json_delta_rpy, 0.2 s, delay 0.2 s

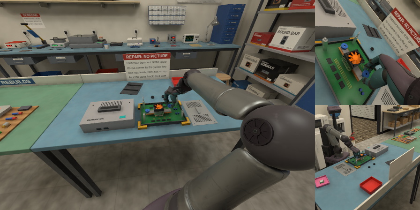R 489 -171 927, 0 -1 -100, 98 20 0, 17, tips 15 31 124, 24 62 126, 6 62 125, -10 42 56, -22 42 51. Base. Head -24 37. Camera 20 117 1342, 73 -32 -60, -41 -91 0

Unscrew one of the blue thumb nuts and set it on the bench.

{"arm": {"position": {"x": 38.9, "y": -24.8, "z": 6.5}, "rotation": {"roll": 0.1, "pitch": 0.0, "yaw": -6.8}, "grip": 0.02}}
